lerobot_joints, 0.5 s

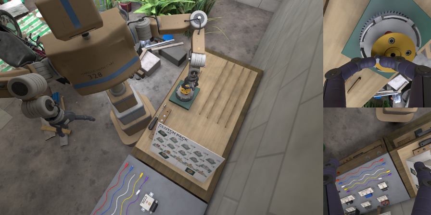R joints 143 27 -112 105 -84 46 71, 340 -227 1274, 0 0 -100, 0 100 0, 126, tips 0 -74 146, 0 74 147. L joints 101 71 -124 109 -66 -4 -166, 298 455 957, 0 0 -100, -38 -92 0, 4, tips 0 12 130, 0 -9 131. Torso joints 628. Base. Camera 715 34 1961, -35 16 -92, 49 87 -4
{"right_j1.pos": 143.4, "right_j2.pos": 27.0, "right_j3.pos": -111.7, "right_j4.pos": 105.1, "right_j5.pos": -83.8, "right_j6.pos": 46.0, "right_j7.pos": 71.4, "right_grip.pos": 100, "right_thumb_x.pos": 0.0, "right_thumb_y.pos": -74.4, "right_thumb_z.pos": 146.1, "right_index_x.pos": 0.0, "right_index_y.pos": 73.6, "right_index_z.pos": 146.7, "left_j1.pos": 100.8, "left_j2.pos": 70.6, "left_j3.pos": -124.3, "left_j4.pos": 109.0, "left_j5.pos": -65.9, "left_j6.pos": -4.4, "left_j7.pos": -166.0, "left_grip.pos": 3, "left_thumb_x.pos": 0.0, "left_thumb_y.pos": 11.5, "left_thumb_z.pos": 130.2, "left_index_x.pos": 0.0, "left_index_y.pos": -9.2, "left_index_z.pos": 131.0, "t1.pos": 628.4, "forward.pos": 0.0, "left.pos": 0.0, "turn_left.pos": 0.0}

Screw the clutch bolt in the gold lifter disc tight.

{"right_j1.pos": 143.4, "right_j2.pos": 26.9, "right_j3.pos": -111.6, "right_j4.pos": 105.1, "right_j5.pos": -83.8, "right_j6.pos": 45.9, "right_j7.pos": 71.6, "right_grip.pos": 100, "right_thumb_x.pos": 0.0, "right_thumb_y.pos": -74.4, "right_thumb_z.pos": 146.1, "right_index_x.pos": 0.0, "right_index_y.pos": 73.6, "right_index_z.pos": 146.7, "left_j1.pos": 97.9, "left_j2.pos": 71.3, "left_j3.pos": -120.8, "left_j4.pos": 108.5, "left_j5.pos": -66.8, "left_j6.pos": -4.6, "left_j7.pos": -130.1, "left_grip.pos": 14, "left_thumb_x.pos": 0.0, "left_thumb_y.pos": 17.6, "left_thumb_z.pos": 130.2, "left_index_x.pos": 0.0, "left_index_y.pos": -17.3, "left_index_z.pos": 131.0, "t1.pos": 628.9, "forward.pos": 0.0, "left.pos": 0.0, "turn_left.pos": 0.0}
